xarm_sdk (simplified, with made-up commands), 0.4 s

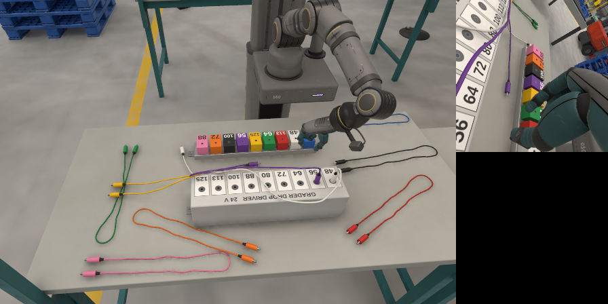R 521 -23 166, -15 3 -99, -44 -90 4, 14, tips 12 21 105, 13 58 105, 6 37 62. Base. Camera 1087 -281 748, -69 4 -72, 7 100 -1
arm.set_servo_cartesian([520.9, -23.1, 166.5, 177.8, 8.4, -26.2])
arm.set_gripper_position(147)
arm.move_thumb(12.3, 21.0, 104.8)
arm.move_index(12.6, 58.2, 105.2)
arm.move_middle(5.5, 36.8, 62.2)
base.move(0.0, 0.0, 0.0)

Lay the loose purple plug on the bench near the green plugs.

arm.set_servo_cartesian([514.5, -84.6, 137.6, 178.1, 5.1, -46.8])
arm.set_gripper_position(146)
arm.move_thumb(12.3, 20.7, 104.8)
arm.move_index(12.5, 58.3, 105.1)
